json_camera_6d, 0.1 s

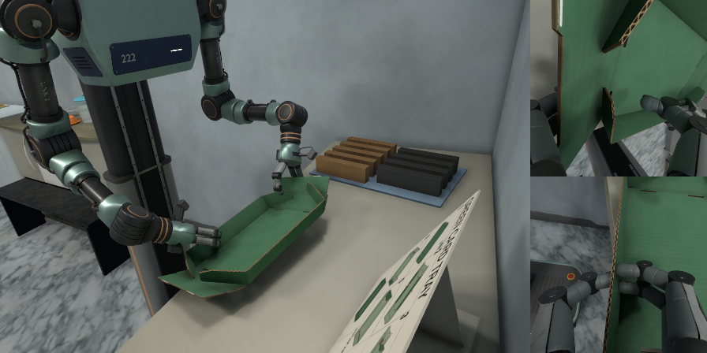R -132 171 888, 69 28 66, 71 -15 -68, 0, tips 0 -11 129, 12 5 129, -12 6 129. L 63 54 954, -7 100 -7, -56 -10 -82, 54, tips 0 34 131, 12 -35 132, -12 -39 132. Base. Camera 547, -9 -90 -43
{"right": {"position": [-0.132, 0.171, 0.888], "rotation": [0.088, -0.948, 0.306, 0.715, -0.153, -0.682], "gripper": 0.000, "thumb": [0.000, -0.011, 0.129], "index": [0.012, 0.005, 0.129], "middle": [-0.012, 0.006, 0.129]}, "left": {"position": [0.063, 0.054, 0.954], "rotation": [0.825, 0.013, -0.564, -0.561, -0.099, -0.822], "gripper": 0.054, "thumb": [0.000, 0.034, 0.131], "index": [0.012, -0.035, 0.132], "middle": [-0.012, -0.039, 0.132]}, "base": [0.000, 0.000, 0.000]}

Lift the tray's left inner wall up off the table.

{"right": {"position": [-0.130, 0.171, 0.889], "rotation": [0.091, -0.948, 0.304, 0.718, -0.149, -0.680], "gripper": 0.000, "thumb": [0.000, 0.001, 0.122], "index": [0.012, -0.004, 0.124], "middle": [-0.012, -0.003, 0.124]}, "left": {"position": [0.056, 0.056, 0.945], "rotation": [0.829, 0.013, -0.559, -0.555, -0.104, -0.825], "gripper": 0.048, "thumb": [0.000, 0.033, 0.130], "index": [0.012, -0.033, 0.132], "middle": [-0.012, -0.029, 0.131]}, "base": [0.000, 0.000, 0.000]}
